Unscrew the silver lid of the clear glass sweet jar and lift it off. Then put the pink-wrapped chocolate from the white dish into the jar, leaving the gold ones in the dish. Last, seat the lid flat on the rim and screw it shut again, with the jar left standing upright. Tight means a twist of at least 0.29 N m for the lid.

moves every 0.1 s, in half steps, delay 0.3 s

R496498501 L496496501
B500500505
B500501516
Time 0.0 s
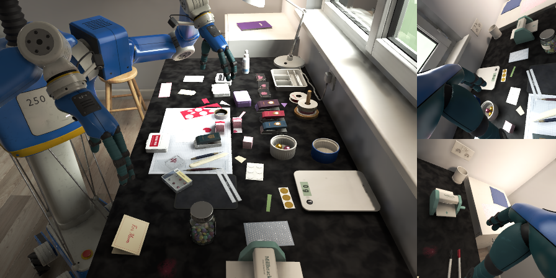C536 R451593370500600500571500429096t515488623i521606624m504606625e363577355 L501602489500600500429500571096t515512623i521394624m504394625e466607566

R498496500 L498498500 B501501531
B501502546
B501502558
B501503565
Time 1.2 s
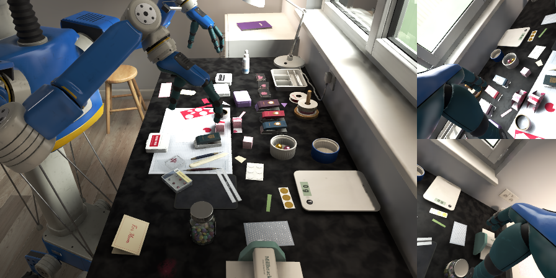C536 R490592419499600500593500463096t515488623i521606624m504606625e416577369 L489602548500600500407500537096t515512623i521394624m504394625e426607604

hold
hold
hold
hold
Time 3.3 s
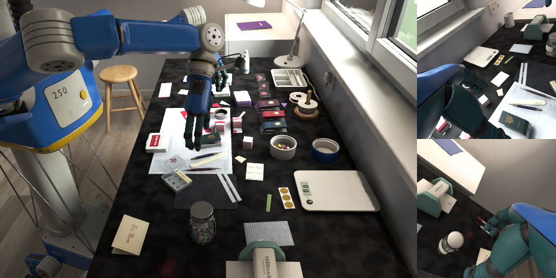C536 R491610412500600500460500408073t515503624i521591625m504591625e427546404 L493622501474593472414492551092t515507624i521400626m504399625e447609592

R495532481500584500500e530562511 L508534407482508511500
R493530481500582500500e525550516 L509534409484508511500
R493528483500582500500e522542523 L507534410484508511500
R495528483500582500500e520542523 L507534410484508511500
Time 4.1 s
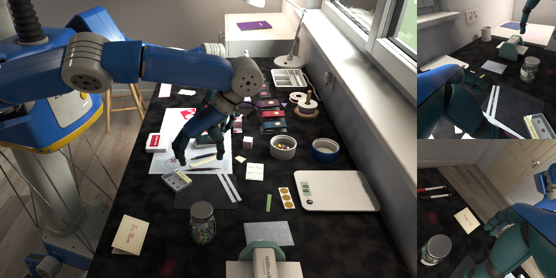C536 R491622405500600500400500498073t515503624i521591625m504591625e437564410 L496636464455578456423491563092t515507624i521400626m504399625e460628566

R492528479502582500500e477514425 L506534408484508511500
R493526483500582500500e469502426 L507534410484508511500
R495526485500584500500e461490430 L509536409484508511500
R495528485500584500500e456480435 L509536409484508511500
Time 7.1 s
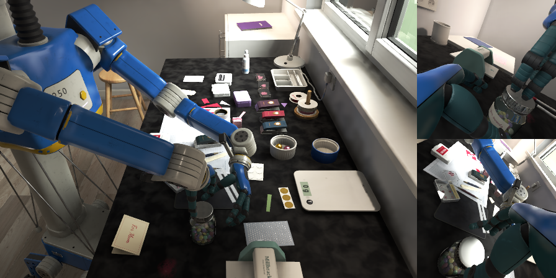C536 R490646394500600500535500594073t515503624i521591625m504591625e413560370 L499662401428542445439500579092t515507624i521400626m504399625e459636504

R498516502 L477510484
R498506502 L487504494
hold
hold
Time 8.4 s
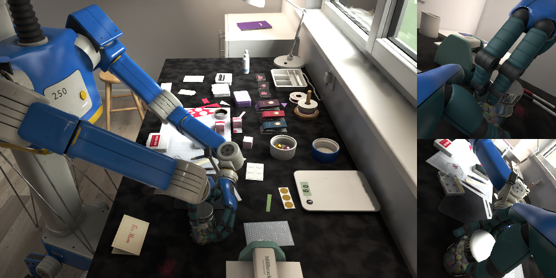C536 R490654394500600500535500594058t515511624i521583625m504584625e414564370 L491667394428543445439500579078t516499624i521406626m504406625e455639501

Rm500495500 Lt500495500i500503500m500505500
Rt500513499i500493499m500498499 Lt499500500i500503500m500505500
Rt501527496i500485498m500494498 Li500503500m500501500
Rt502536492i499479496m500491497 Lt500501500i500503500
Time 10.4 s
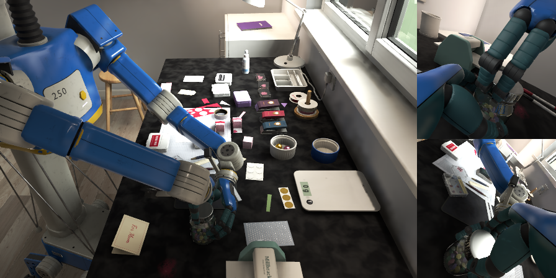C536 R490654394500600500523500597049t519514624i521579625m504578625e416567371 L491667394429542444438500579060t516492624i521418625m504416625e455639501

R496498503500430500500 Lt499464493m500510499
R498498502500412500500t492533491
R498498502498400500500
R498498502498392500500t490533491
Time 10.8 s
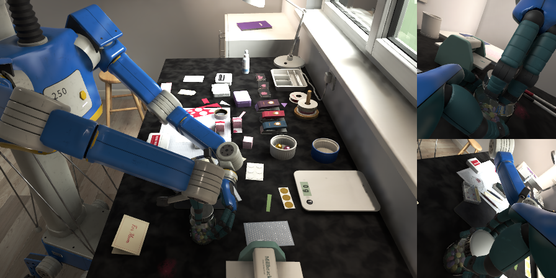C536 R490654394500600501495499600048t523515624i520578625m503577625e420571374 L491667394429543444438501578060t518492625i521418625m504417625e455640502

R498498502498390500500
R498498502500392500500
R499498504498394500500t500532492i499479496m501486497
R499498504498392498500
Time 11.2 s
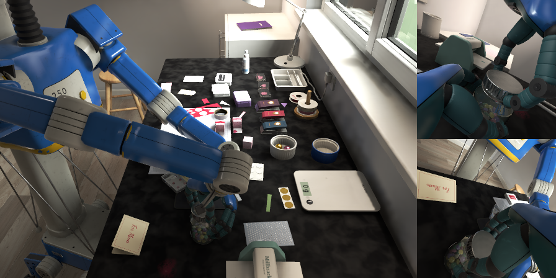C536 R490654394500600501427499569049t514515624i521578625m504580625e434585392 L491667394429542444438500579060t516492625i521418625m504417625e455639502

R499498504498392498500
R499498504500392500500e501436516
R499498504500392500500t502534492m500487497
R499498504500392500500 L498500500
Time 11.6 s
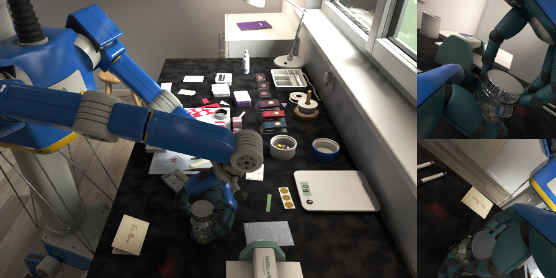C536 R490654394500600501400500503049t513514624i522577625m505579625e438585402 L491667395429542444439501579060t516492625i521418625m504417625e455639502

R496498503500392500500e481428483 Lt499464493i500521497
R496498503500392498500
R496498503500392498500
R496498503500392500500
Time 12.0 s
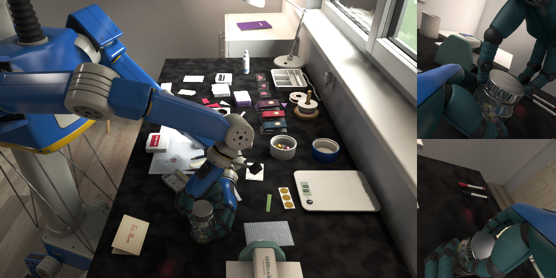C536 R491653394499600501418500443049t515514624i522577625m505579625e437573403 L491667395429542444439501579060t515492625i521418625m504417625e455639501

R496498501500392500500e463448460
R496498501502392500500e455462439
R496498501502392500500t502534491
R496500501502392500500e448476432
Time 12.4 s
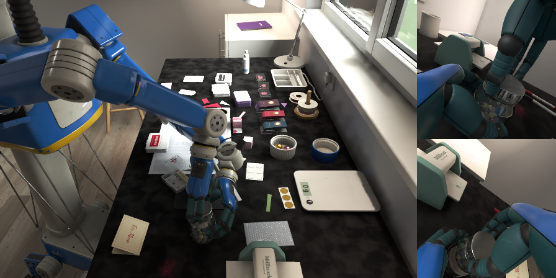C536 R491653394499600500485500401049t514514624i522577625m505578625e430557396 L490667394428542444439500579060t515492625i522418625m504416625e455639501

R496500501502392500500e442494421
R496498501502392500500 L500500502
R496500501502392500500e433512418
R494498501502398500500e436518426
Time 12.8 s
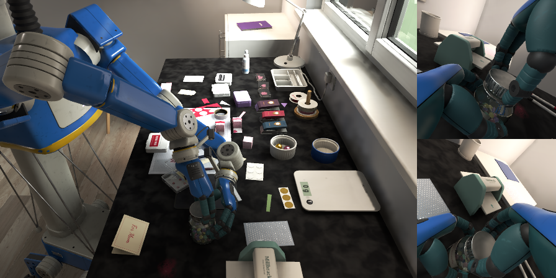C536 R491653394499600500554500416049t515514624i522577625m505578625e420553383 L490667394428542444439500579060t515492624i522418626m504416625e455639501

R494498499502406500500
R496498499502428500500e461512462
R496498499502450500500e473514474
R498492500502474500500 Lt500466493i499522496m501512497
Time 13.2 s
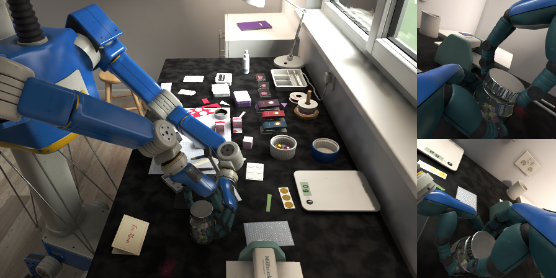C536 R491653395499600499595500470049t516514624i522577625m505578625e408555369 L490667394428543445439500579060t515491624i522418626m504416625e455639501

R498486498
R498472500
R496464501
R496466503
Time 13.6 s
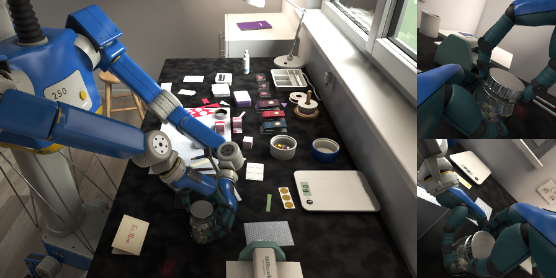C536 R491652394500600499600500493049t516514624i522577625m505579625e405556366 L491667394428543445439500579059t516491624i522418626m505416625e456639501

R499476504
hold
R498494502
Rt504533492m500487497
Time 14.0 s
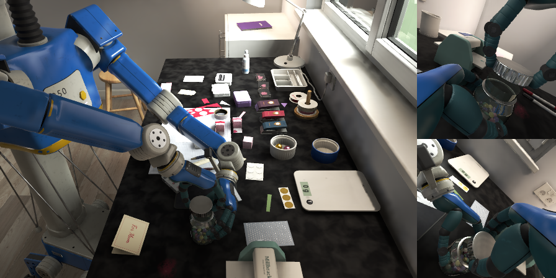C536 R490647394500600499600500493048t514514624i522577625m505579625e403552367 L491667394428543445439500579059t515491624i522418625m505416625e456639501

R498496502
hold
R498496498 Lt500482498i499511499m500506499
R494496489 Lt500501500i500501500m500501500
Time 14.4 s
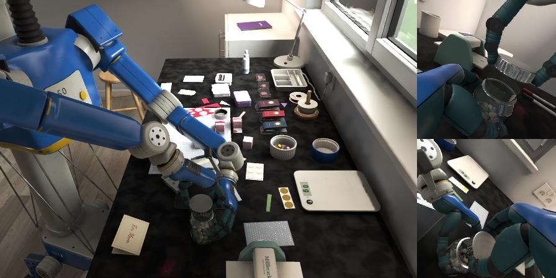C536 R490646394500600500600500493048t515514624i522577625m504579625e402552367 L491667394428542445439500579059t515491624i522418625m505416625e456639501

R485492472e479506481 Lt500502500i500498500m500498500
R476488453e460514468 Lt500504500i500496500m500496500
R469486436 Lt499509500i500490500m500490500
R465484425 Lt499516499i499485500m499482500
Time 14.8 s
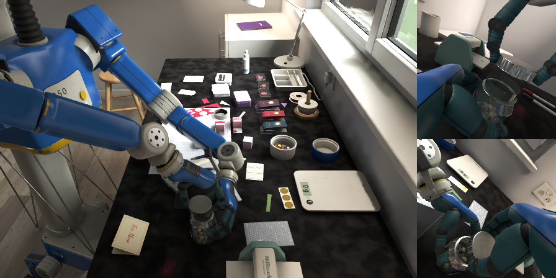C536 R489646392500600500600500493048t515514624i522577625m504579625e400552365 L491668394428542445439500579063t516494624i522416625m505415625e455639501

R462482423e437514466 L501492504t500512500m499489500
R462482421e437520466 L508488509t500505500
R462484423e443516473 L519478517
R465484429 L531468527t500498500
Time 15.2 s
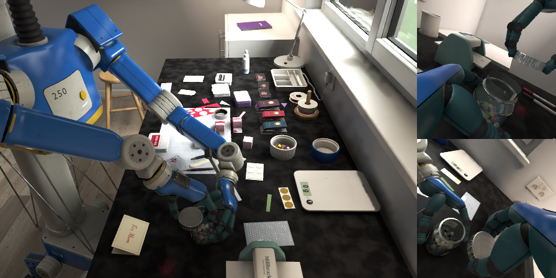C536 R483643377500600500600500493048t515514624i522577625m504579625e389554358 L491668394428543445439500579093t515508624i521401626m504399625e455639501

R472486442 L541462536t500499500
R481488461 L545458539
R488492480 L538462534
R495494493 L526472524
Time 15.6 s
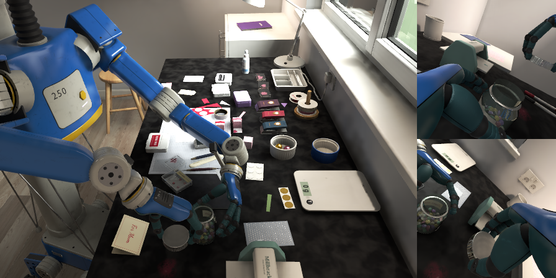C536 R476641363500600500600500493048t515514624i522577625m504579625e378557354 L496663399429543445439500579092t515507624i521400625m504399625e458637503

L515482516
hold
hold
hold
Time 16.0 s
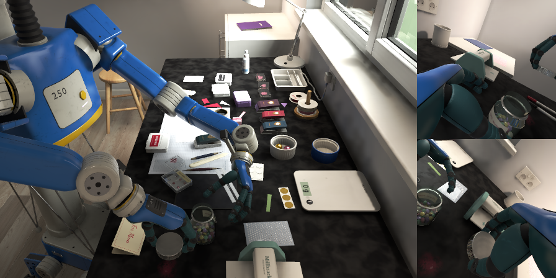C536 R475640360500600500600500493048t515514624i522577625m504579625e375557353 L503658403429543445439500579092t515507624i521400625m504399625e462633505

hold
Li500499500m500507500
Lt500502500i498497500m500525494
Lt500504499i496496499m501547475
Lt500505499i495497499m502547455
Li496498499m501529461
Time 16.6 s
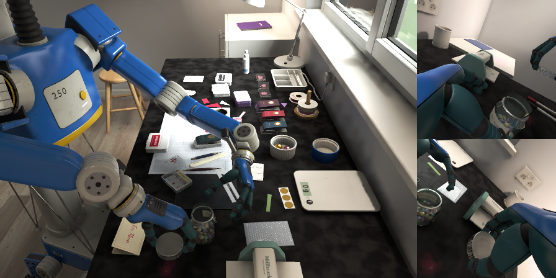C536 R475640360500600500600500493048t515514624i522577625m504579625e375557353 L503657403428543445439500579089t515508624i520398625m504409624e462633505

Li498498499m500508477
Lm501502491
Lm500501495
hold
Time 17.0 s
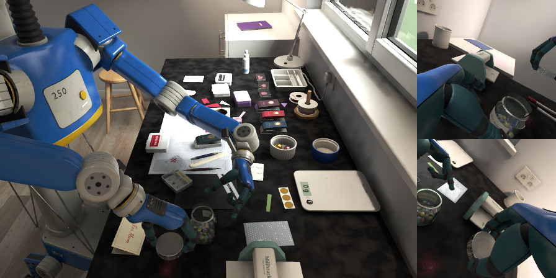C536 R475640360500600500600500493048t515514624i522577625m504579625e375557353 L503658403428543445439500579072t515512623i515396624m506456579e462633505

L501492506t500485501i500512501
L504480511t500483501i500513501
Rt504533491 L515464526501502494500i500512500
L528448546505506483500t500488500i500510500
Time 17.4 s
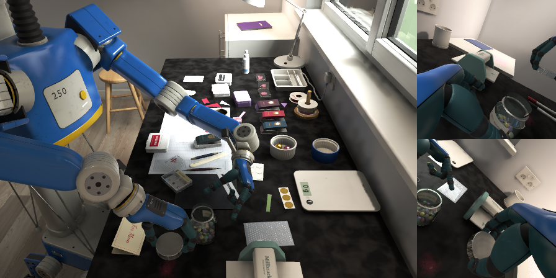C536 R475640360500600500600500493048t515514624i522577625m504579625e375557353 L503657404428543445439500579066t515509624i515399625m506457574e462633505

L544438565509510470500t500485500i500512500
L552442578511516459500t500486500i500512500
L555450586514520451500t500489500i500511500e541442540
L558462589515520449500t500491500i500512500
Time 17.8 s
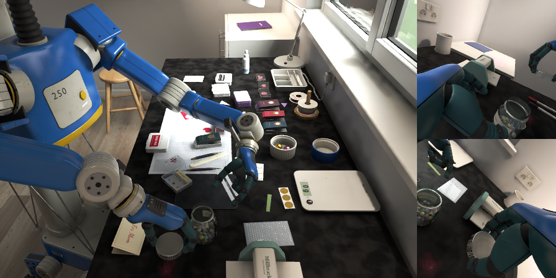C536 R475640360500600500600500493048t517515624i522577625m504579625e375557353 L507651409431549447441503581042t515492624i515414626m506457574e464632509

L559468593517520448500t500493500i500505500
L559476593515522449500t500498500i500505500
L557484592515522449500t500498500
L557492592515520449500t500497499i500507499
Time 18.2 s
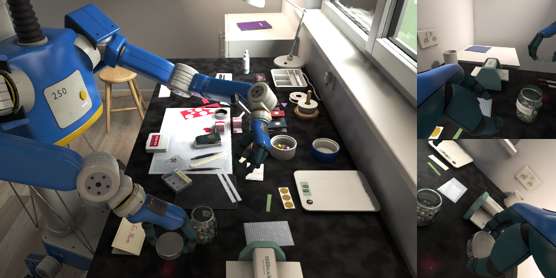C536 R475640360500600500600500493048t517515624i522577625m504579625e375557353 L520643429448577463456512589019t515477624i516429626m506457574e473620519

R498498502 L557498592517520448500t500498500i499502500
L557504594517520448500t500495499i500506499m500500499
L557510594517520448500t500500501i500499500m500499500
Rt501533492 L557518592515520449500
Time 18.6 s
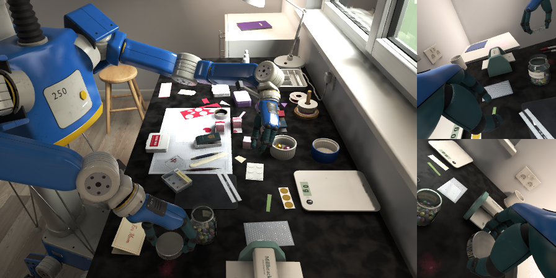C536 R475640360500600500600500493048t517515624i522577625m504579625e375557353 L533642447474594478474515595014t515474624i516434625m506457574e475614527

L554528590515520449500m500500501
L552538588515520449500t500501500e493508552
L549546583516520451500
L544556576513516459500
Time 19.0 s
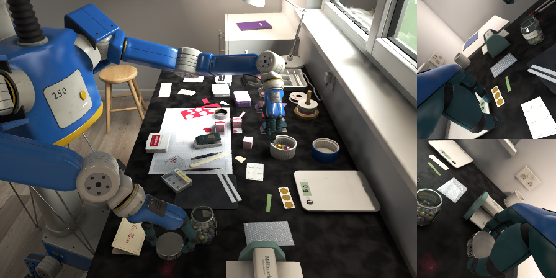C536 R475640360500600500600500493048t516515624i522577625m504579625e375557353 L546646466507599491492510599014t515474625i516433625m506456574e475614537

L535558559509510472500
L521548537504506485500
L511530518
L501514506502500498500
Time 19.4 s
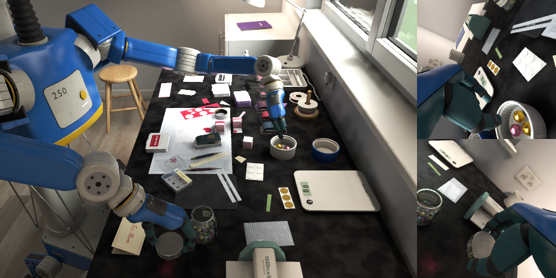C536 R475640360500600500600500493048t516514624i522577625m504579625e375557353 L556657480533594497505501600015t515474625i516433625m506457575e473617545

hold
hold
hold
hold
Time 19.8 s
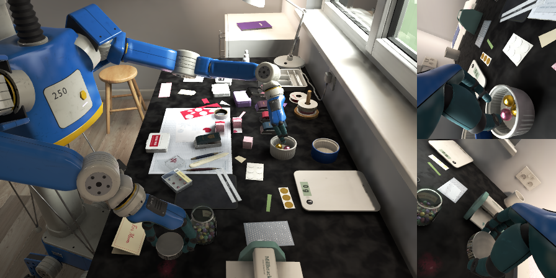C536 R475640360500600500600500493048t516514624i522577625m504579625e375557353 L557661483536593498506500600015t515474625i516433625m506457575e472619545

hold
hold
L498496498
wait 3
L500502502
L504508501
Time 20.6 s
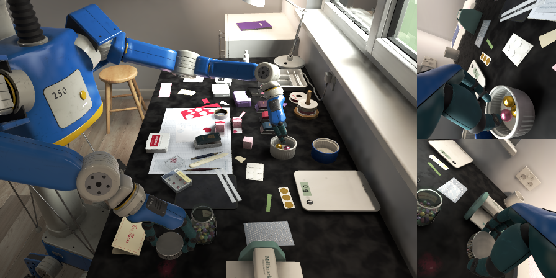C536 R475640360500600500600500493048t516514624i522577625m504579625e375557353 L557661482536593498505500600015t515474625i516433625m506457575e472619545

L508520501498502498500
L512528500
L514534500500500498500
L514532498
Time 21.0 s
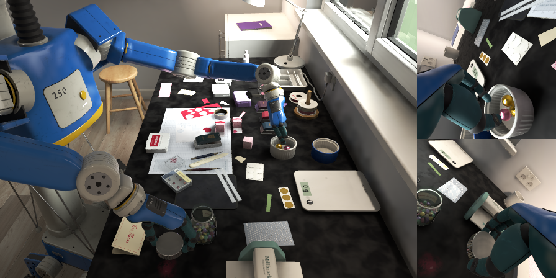C536 R475640360500600500600500493048t516514624i522577625m504579625e375557353 L558663482536593497506500600015t515474625i516433625m506457575e472619544

L510526500502500498500
L506520501
L504510501
L502506502
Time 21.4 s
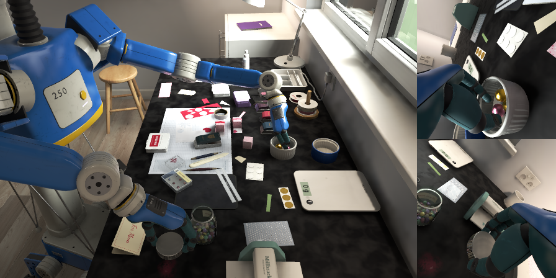C536 R475640360500600500600500493048t516514624i522577625m504579625e375557353 L561669482537593497506500600015t515474625i516433625m506457575e473620540

Li499499500
hold
L498500502i499498500
hold
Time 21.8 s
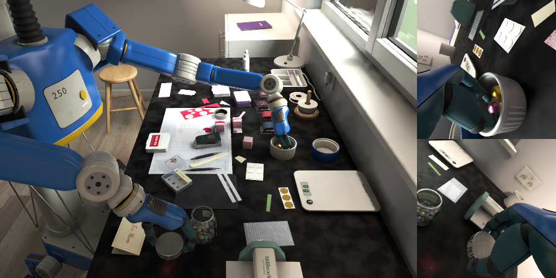C536 R475640360500600500600500493048t516514624i522577625m504579625e375557353 L562672482537593498506500600013t515473624i516433625m506457574e473620536

Lt500502500
Lt500495500i500505500
Li501510500
L498498500
Lt500498499i500501499
Lt501492498i501504498m500500498
Lt501486496i501509496m500500497
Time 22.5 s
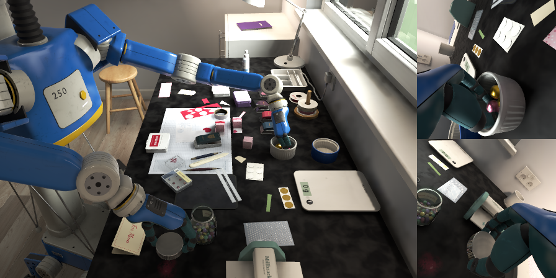C536 R475640360500600500600500493048t516514624i522577625m504579625e375557353 L562672482537593498506500600009t515471625i515437626m506457574e473620536

Lt501486496i502511496
L496492501i502512496m500500497
L492484501m500500497
L487472504m500500497
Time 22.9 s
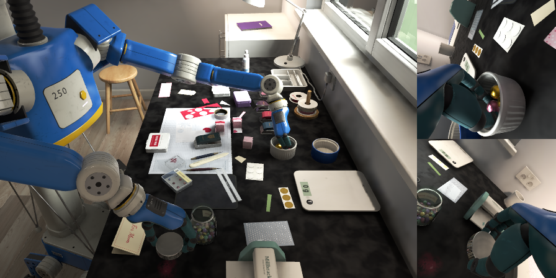C536 R475640360500600500600500493048t516514624i522577625m504579625e375557353 L562672482537593498506500600008t515470624i515437625m506457572e473620536

L482462503m500500497
L482454503
L482456503m500500497
L484466503
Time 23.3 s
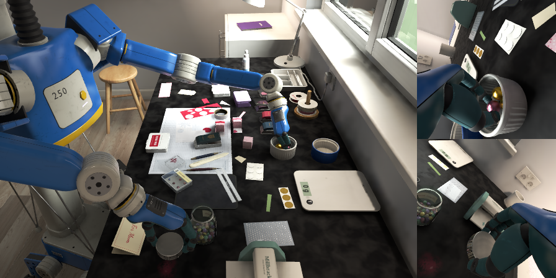C536 R475640360500600500600500493048t516514624i522577625m504579625e375557353 L561669482537593498506500600007t515469624i516438625m506456569e472620540

L490476500m500500497
L494486501
hold
Lm500499498
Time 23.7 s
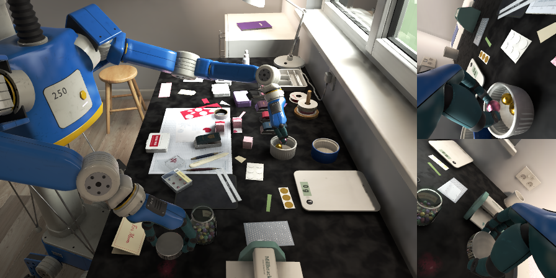C536 R475640360500600500600500493048t516514624i522577625m504579625e375557353 L558662482538593498506500600007t515469624i516438625m506456566e472620544

hold
hold
L493486493
L484476480
L469460461498498502500
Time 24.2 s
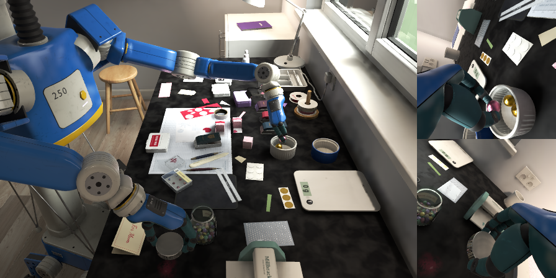C536 R475640360500600500600500493048t516514624i522577625m504579625e375557353 L558661482537593498506500600008t515469624i516437625m506455563e472619545

L453452441499494506500e502488502
L441450427497492509500
L435454418498490511500
L433460416498488513500
